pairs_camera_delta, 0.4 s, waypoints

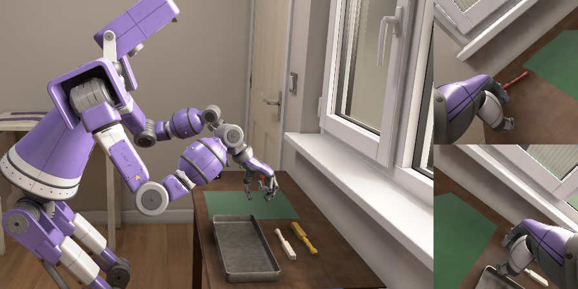R 130 159 1371, -4 97 24, 99 0 14, 36, tips 15 21 124, 24 72 125, 6 72 125, -10 40 66. L 73 79 1795, -5 97 25, -100 -5 1, 36, tips 15 -21 124, 24 -72 125, 6 -72 125, -10 -40 66. Base. Camera 584, 3 -97 -25

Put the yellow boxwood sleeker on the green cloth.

R: position x=+79 y=+41 z=-41 rotation rx=+0.1 ry=-0.6 rz=-0.4 grip=-6 thumb thumb_x=+0 thumb_y=+2 thumb_z=+0 index index_x=+0 index_y=-2 index_z=+0 middle middle_x=+0 middle_y=-2 middle_z=+0 ring ring_x=+0 ring_y=+0 ring_z=+0 | L: position x=+98 y=+12 z=+7 rotation rx=+0.3 ry=+3.4 rz=-0.2 grip=-6 thumb thumb_x=+0 thumb_y=-2 thumb_z=+0 index index_x=+0 index_y=+2 index_z=+0 middle middle_x=+0 middle_y=+2 middle_z=+0 ring ring_x=+0 ring_y=+1 ring_z=+0
